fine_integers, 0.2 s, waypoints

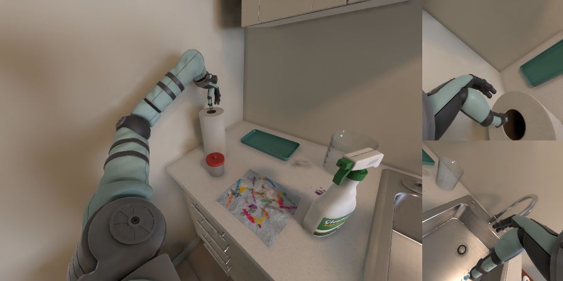R 488 -275 1164, 0 0 -100, 100 0 0, 81, tips 13 -10 103, 18 89 104, 3 90 105. L 534 530 1159, 0 0 -100, -94 -34 0, 46, tips 13 -10 104, 18 -68 105, 3 -68 105. Base. Head 48 28. Camera 130 69 1373, 51 66 -55, 74 -67 -11
48764,-27500,116366,-22199,-22206,30,8060,1259,-1033,10330,1784,8897,10428,338,8961,10529,53445,52969,115892,-25712,18033,-38,4592,1259,-988,10438,1821,-6832,10528,310,-6849,10526,0,0,0,8412,4899

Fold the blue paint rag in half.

48782,-27515,116349,-22189,-22200,36,8060,1258,-1031,10331,1784,8896,10429,337,8961,10529,53385,52943,117422,-25708,18008,-13,4611,1243,-1002,10439,1817,-6846,10527,314,-6870,10530,2,-9,-5,8396,4892
